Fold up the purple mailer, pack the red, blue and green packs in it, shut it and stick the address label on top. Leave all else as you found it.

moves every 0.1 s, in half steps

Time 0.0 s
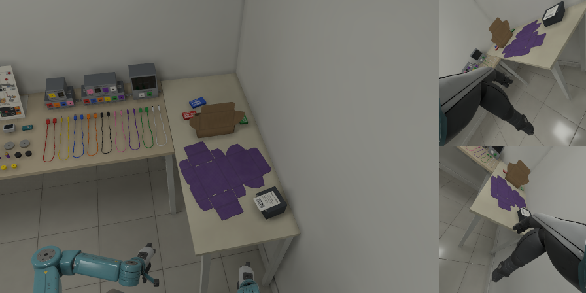C551 R536832362500600500514500599096t515488623i521606624m504606625e555836292 L446839380500600500486500401096t515512623i521394624m504394625e370797363

hold
E510507
E531524
E554541
E563548
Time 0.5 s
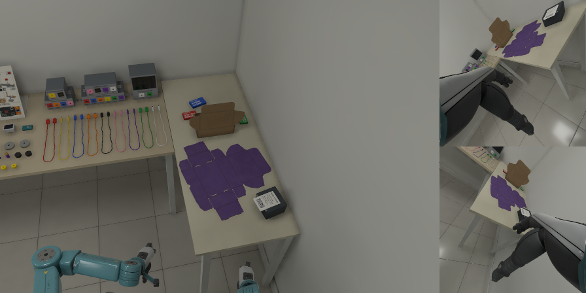C551 R536832362500600500514500599096t515488623i521606624m504606625e555836292 L446839380500600500486500401096t515512623i521394624m504394625e370797363

E550538
hold
hold
hold
hold
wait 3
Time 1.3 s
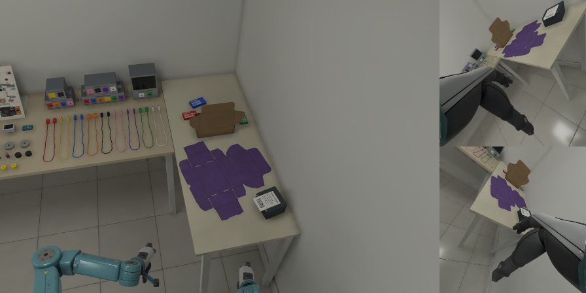C551 R536832362500600500514500599096t515488623i521606624m504606625e555836292 L446839380500600500486500401096t515512623i521394624m504394625e370797363

R500508500e506504499 L500506500e501528494
R500522502e524508499 L500522500e506570483
R501542504498500500500e526522498 L500540500e509604477
R501558506496500501500e514538496 L502552502e512614474
R501566506496500501500e501546494 L502556500e514610474
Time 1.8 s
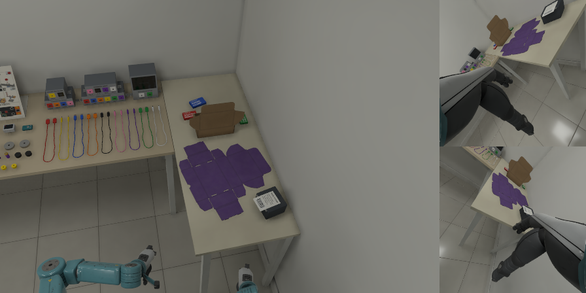C551 R536841362500600499514501599096t515488623i521606624m504606625e558840291 L447847380500600500486500401096t515512623i521394624m504394625e371815358

R501562504496500501500e499546496 L500550500500500500500e515600476
R500556502496500501500e500544500 L500542500e517592477
R500546502e501542506 L500536500e521588479
R502530502498500500500e504538516 L500524498e528584482
L500508500e524556482
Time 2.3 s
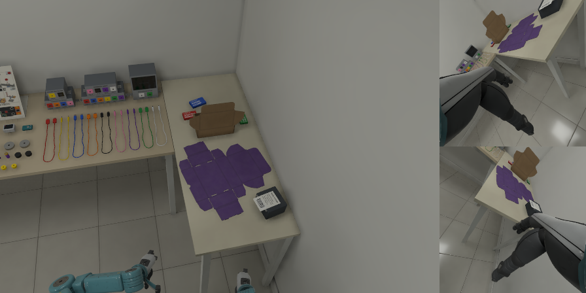C551 R536854363500600496514504599096t515488623i521606624m504606625e559851292 L446857380500600500486500401096t515512623i521394624m504394625e376839352

Le513522490
hold
L500502498
hold
R496504503498498500500 L496502503t500498501i500502501m500502500
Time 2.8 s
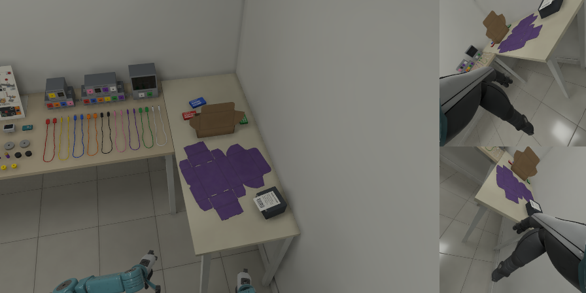C551 R536854363500600496514504599096t515488623i521606624m504606625e559852293 L447857380500600500486500401096t515512623i521394624m504394625e378842351

R471524520492490501500e509490521 L475510526496504501500t500493501i500507501m500508500
R443548538484480500500e502492544 L451520555490510501500t500489501i500511501m500512500
R428564551480474501500 L436528574488512502500t500488500i500513500m500512500
R426562551480472501500 L432528576488514502500t500488500i500511500m500512500
R452540531486480502500 L434526572488514504500t500488500i500511500m500512500
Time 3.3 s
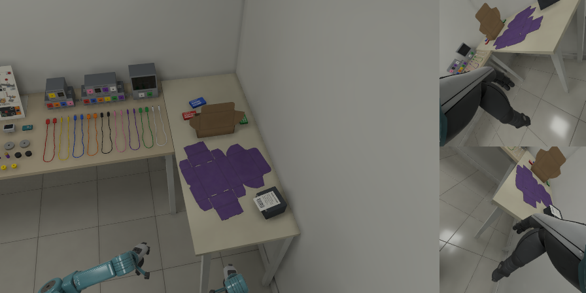C551 R523865372501598482497518598096t515488623i521606624m504606625e556851304 L435862393498600492478492403074t516498624i521409625m504408625e365837349

R480516513 L437524570488512504500t500487500i500512500m500512500
L458516546t500487500i500512500m500512500
L482506519t500489500i500510500m500511500
Lt500495500i500503500m500502500
L500500500500500500500t500502500i500501500m500501500
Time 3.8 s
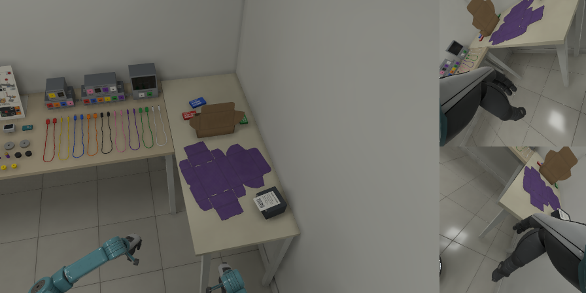C551 R520867373501598480493520598096t515488623i521606624m504606625e554852306 L426865402496599487473486405043t515482624i521424626m504424625e360833349

Lt500498500i500502500m500502500
Lt500493499i500507499m500504499
Lt500499500i500502500m500502500
Lt500497500i500503500m500502500 B501501499
Lt500501500i500498500m500500501 B503504496
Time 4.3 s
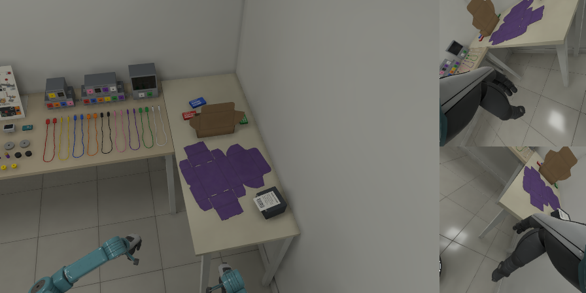C551 R520867373501598480493520598096t515488623i521606624m504606625e554852306 L426865402496599487473486405037t515479624i521428625m504426625e360833349

R500500500 B506509491
B509515486
B513520481
B517525477
B520529472
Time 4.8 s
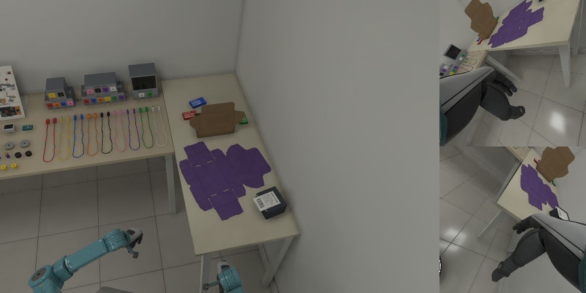C551 R518867376500598480499520598096t515488623i521606624m504606625e548852307 L425865411495599487467486407038t515479624i521427625m504426626e357833362

B523533468
B526537464
B529541460
B531545456
B534548453
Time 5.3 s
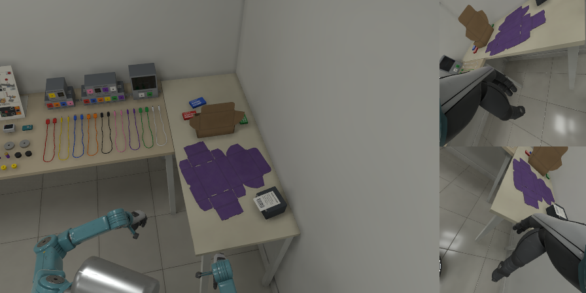C551 R513867384497598480513520597096t515488623i521606624m504606625e533852312 L426865432493599488454486412038t515479624i521427625m504426626e352833393

B536551451
B538553449
B540555446
B541556444
B542558443
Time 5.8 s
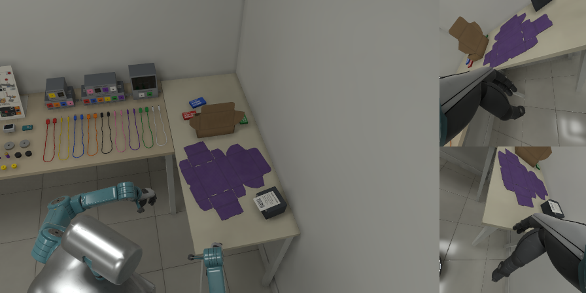C551 R509867397493598481532520593096t515488623i521606624m504606625e514852322 L433865462491599490438486423038t515479624i521427625m504426626e352833438

B542559443
B543559442
B543559442
B543558442
B542557443
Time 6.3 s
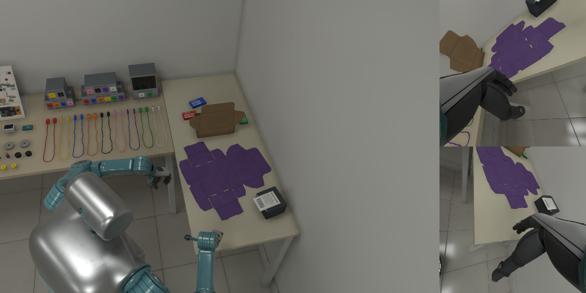C551 R507867411490598483550520584096t515488623i521606624m504606625e495852338 L445865489489599492424486437038t515479624i521427625m504426626e363833486

B540556445
B539555447
B538553448
B536550451
B533547454
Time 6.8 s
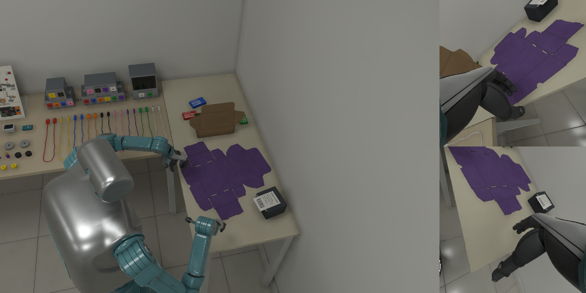C551 R508867425486598486566520572096t515488623i521606624m504606625e481852355 L463865514488599494412486454038t515479624i521427625m504426626e382833527

B531544457
B529541460
B526537464
B522533468
B519528473
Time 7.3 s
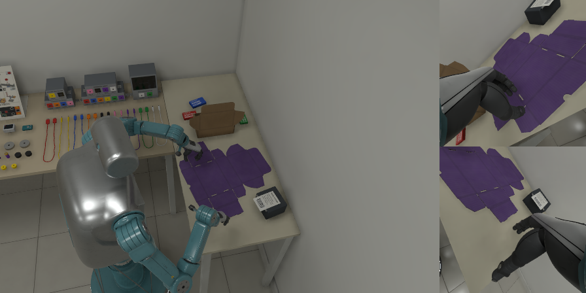C551 R510867436484598488577520561096t515488623i521606624m504606625e474852370 L481865531487599496406486469038t515479624i521427625m504426626e400833554

B516523478
B513519482
B509514486
B506509491
hold
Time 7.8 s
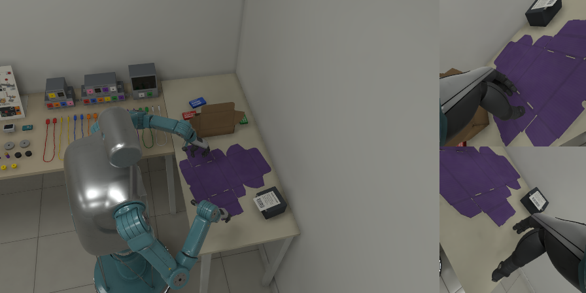C551 R512867440483598489581520556096t515488623i521606624m504606625e471852376 L489865536487599497404486475038t515479624i521427625m504426626e410833565

hold
hold
hold
hold
hold
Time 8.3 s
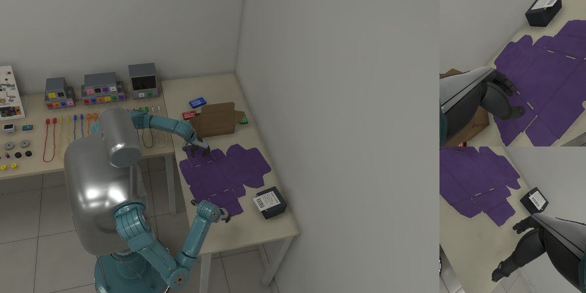C551 R512867440483598489581520556096t515488623i521606624m504606625e471852376 L489865536487599497404486475038t515479624i521427625m504426626e410833565

Rt515509502i501506498m500502500
Rt545536498i502518491m500514497
Rt560566481i504527484m500523494
Rt542587461i504531477m500535485
Rt503584453i503520483m500530483
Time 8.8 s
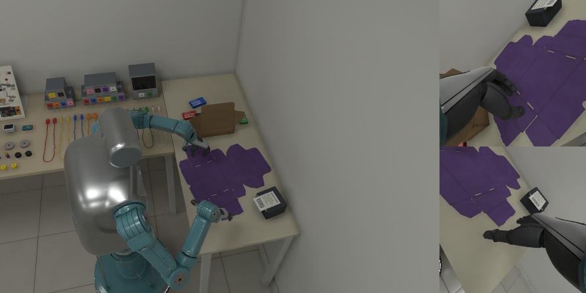C551 R512867440483598489581520556079t569531616i524626614m504624622e471852376 L489865536487599497404486475038t515479624i521427625m504426626e410833565

Rt481557466i502511489
Rt478528484m500511490
hold
R501502503t494503500i501504496m501504496 L500502504
R512516529500498500500 L508516534500498500500
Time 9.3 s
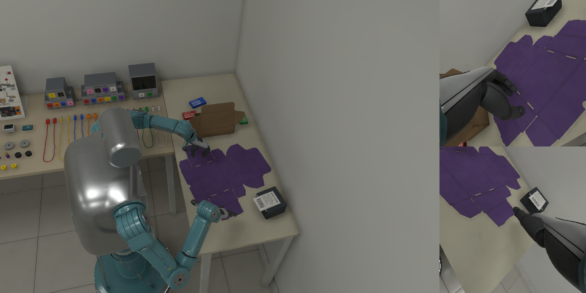C551 R512867440483598489581520556029t557603575i526640601m504652603e471852376 L489865536487599497404486475038t515479624i521427625m504426626e410833565

R527532561500496500500i500503496 L517532570500496500500
R533542583500494500500t501500500i500503496 L522540594500496500500
R535542584t501500499i500501498 L520542597498496499500
R534542581501496498500 L519542595500496500500
R531540576501496498500t501500499 L520540593500496500500
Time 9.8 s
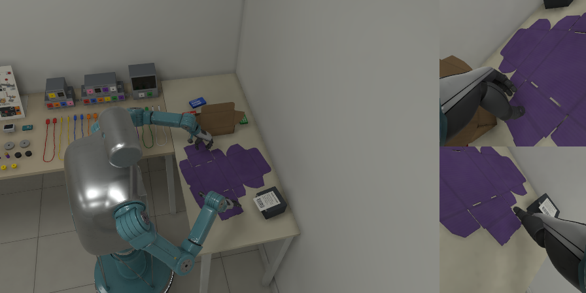C551 R520877458483598488579521558030t557603575i527643597m505653602e476852391 L494875558486599496405485472038t515479624i521427625m504426626e406831567

R526538563501496498500t499501500 L519538579501496498500
R518534544501496498500 L515534558501496498500
R511532526 L508532534
R505534513t499500500 L505534519
R502532505 L501536509
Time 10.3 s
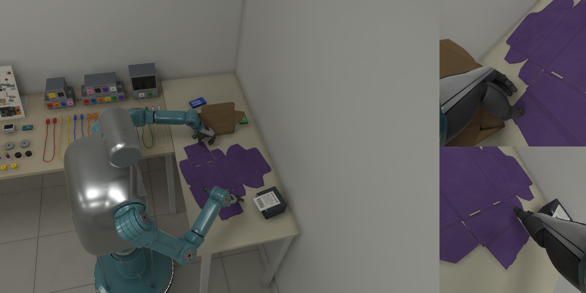C551 R524886469484598487577520560030t557603574i527643597m505653602e477851400 L497884572486599496406486470038t515479624i521427625m504426626e408832567

R499530502 L501532503
R498518499t499501500 L501520498
Rt498501500
R500506500t499500500m500499501 Lm500499500
Li500499501
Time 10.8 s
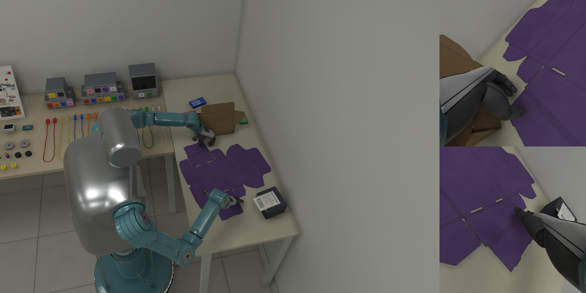C551 R524890469485598488577519560030t555604574i527643597m504654601e476852399 L497888572487599496406487469036t515479624i521428625m504428625e408833566

Rm500499502
R493504497498502504500t501500500 L494508498m500498500
R477502493498504504500m500498502 L492508494499504502500i501498501m500499500
R463502489498508504500m500497503 L488508493499508502500
R458502487499508502500 L485508489498510504500i501498500m500501500
